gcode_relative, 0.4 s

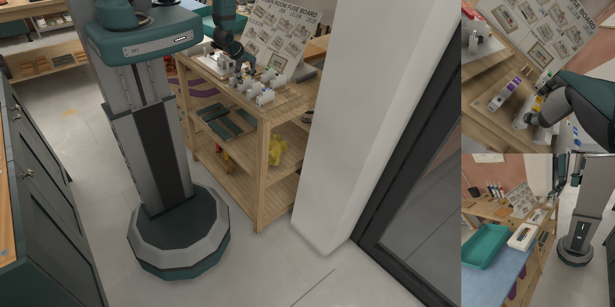R 44 424 927, 0 0 -100, 0 100 0, 25, tips 15 18 124, 16 73 125, 7 44 72. Base. Camera 890 -214 1486, -61 39 -68, 56 82 -3

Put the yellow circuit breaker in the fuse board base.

G91 G1 X-0.5 Y4.3 Z60.4 A0.0 B0.0 C0.0 S10.3
M100 (thumb) 0.0 1.8 -0.6
M100 (index) -0.3 -1.2 -0.3
M100 (middle) 0.0 0.1 -4.1
